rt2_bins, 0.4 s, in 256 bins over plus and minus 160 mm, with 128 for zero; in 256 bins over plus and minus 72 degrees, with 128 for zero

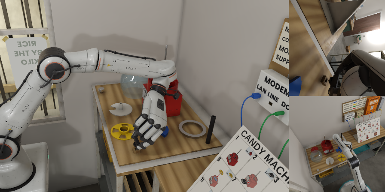R 542 -122 65, -61 1 -79, -2 -100 1, 23, tips 21 34 176, 22 96 178, 9 61 98, -14 57 87, -30 56 78. Base. Camera 312 -829 701, 28 81 -51, 95 -30 5

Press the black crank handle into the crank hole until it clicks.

0 132 156 138 129 109 128 240 128 128 128 128 128 128 128 128 124 128 129 125 127 129 125 128 128 128
